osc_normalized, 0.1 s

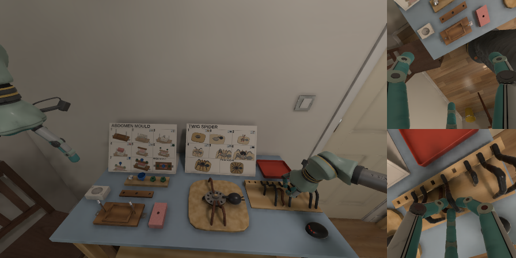R 506 -443 84, 30 -1 -95, -84 -47 -26, 15, tips 0 -15 147, 16 9 147, -12 6 147. L 368 399 396, 0 0 -100, 0 -100 0, 142, tips 0 82 147, 71 -41 147, -71 -41 147. Base. Camera 115 1 629, 87 1 -50, 1 -100 0

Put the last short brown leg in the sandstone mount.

[0.000, 0.000, 0.000, 0.000, 0.000, 0.000, 0.82, 0.000, 0.000, 0.000, 0.000, 0.000, 0.000, 0.000, 0.000, 0.000, 0.000, 0.000, 0.000, 0.000, 0.000, 0.000, -1.00, 0.000, 0.000, 0.000, 0.000, 0.000, 0.000, 0.000, 0.000, 0.000, 0.000, 0.000, 0.000]
